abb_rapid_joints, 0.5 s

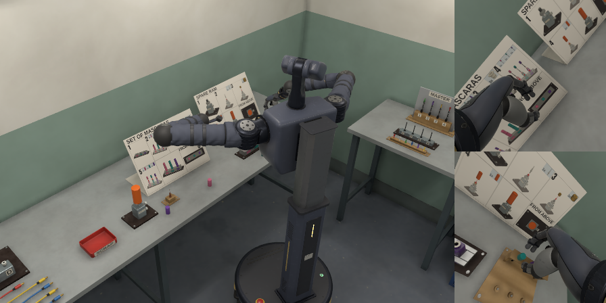R joints 89 52 -110 91 70 -35 31, 615 -250 128, -1 0 -100, 93 36 -1, 30, tips 15 25 125, 24 69 125, 6 69 125, -10 40 66, -21 39 59. L joints 103 72 -123 129 43 -56 75, 468 280 170, 0 -1 -100, -100 0 0, 31, tips 15 -24 125, 24 -70 125, 7 -70 125, -10 -41 66, -22 -39 60. Torso joints 726. Base. Camera -1287 996 1494, 72 -36 -59, -45 -89 0
T_ROB_R: MoveAbsJ [88.9,51.5,-110.2,91.0,69.8,-35.2,31.3], vmax, fine, tool0;
T_ROB_R: g_MoveTo 29.5;
T_ROB_R: Set_thumb [14.6,24.6,124.6];
T_ROB_R: Set_index [23.8,69.0,125.5];
T_ROB_R: Set_middle [6.2,69.1,125.1];
T_ROB_R: Set_ring [-9.6,40.1,65.6];
T_ROB_R: Set_little [-21.2,38.9,59.5];
T_ROB_L: MoveAbsJ [103.4,71.7,-122.6,128.8,43.2,-56.1,74.7], vmax, fine, tool0;
T_ROB_L: g_MoveTo 30.8;
T_ROB_L: Set_thumb [15.2,-23.9,124.7];
T_ROB_L: Set_index [23.9,-69.8,125.5];
T_ROB_L: Set_middle [6.5,-69.6,125.0];
T_ROB_L: Set_ring [-9.9,-40.6,65.6];
T_ROB_L: Set_little [-21.5,-38.8,59.8];
Set_torso [726.1];
Set_base [0.0,0.0,0.0];

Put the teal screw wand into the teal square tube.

T_ROB_R: MoveAbsJ [85.9,49.9,-110.2,89.1,66.1,-33.5,33.6], vmax, fine, tool0;
T_ROB_R: g_MoveTo 29.4;
T_ROB_R: Set_thumb [14.8,24.4,124.5];
T_ROB_R: Set_middle [6.0,69.7,125.5];
T_ROB_R: Set_little [-21.0,38.9,59.4];
T_ROB_L: Set_thumb [14.5,-24.0,124.7];
T_ROB_L: Set_index [23.9,-69.5,125.5];
T_ROB_L: Set_ring [-9.9,-40.4,65.0];
T_ROB_L: Set_little [-21.3,-38.7,59.8];
